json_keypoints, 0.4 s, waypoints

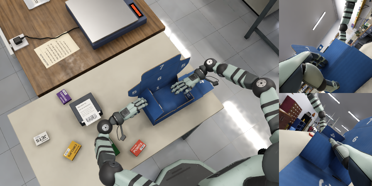R 522 -110 12, -25 53 -81, 7 85 53, 24, tips 44 88 62, 22 120 81, 3 129 85, -16 122 79. L 531 132 79, 11 -79 -61, -8 60 -79, 57, tips 12 -4 105, 18 -74 105, 3 -74 105, -11 -75 102. Base. Camera 211 340 1210, 32 -19 -93, -45 -89 3
{"right": {"points": [552.5, -173.2, 108.9, 520.3, -128.5, 0.0, 523.5, -91.4, 23.1], "thumb": [44.1, 88.2, 62.4], "index": [22.5, 120.5, 81.3], "middle": [3.1, 128.7, 85.3], "ring": [-16.1, 121.9, 78.5]}, "left": {"points": [517.5, 226.2, 152.3, 527.4, 155.3, 48.5, 533.9, 108.7, 109.8], "thumb": [12.3, -4.2, 104.6], "index": [17.8, -74.0, 105.4], "middle": [3.3, -74.4, 105.1], "ring": [-10.7, -74.9, 102.4]}, "base": [0.0, 0.0, 0.000]}

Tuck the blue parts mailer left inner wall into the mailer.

{"right": {"points": [548.5, -174.1, 93.9, 515.2, -130.9, -15.5, 519.1, -91.2, 9.0], "thumb": [46.9, 85.4, 64.3], "index": [22.4, 119.9, 81.8], "middle": [3.2, 128.8, 85.1], "ring": [-16.9, 119.9, 82.0]}, "left": {"points": [519.3, 210.8, 148.4, 529.8, 137.3, 46.5, 536.1, 92.0, 109.6], "thumb": [12.4, -4.0, 104.6], "index": [17.8, -74.4, 105.4], "middle": [3.4, -74.3, 105.1], "ring": [-10.7, -74.8, 102.4]}}
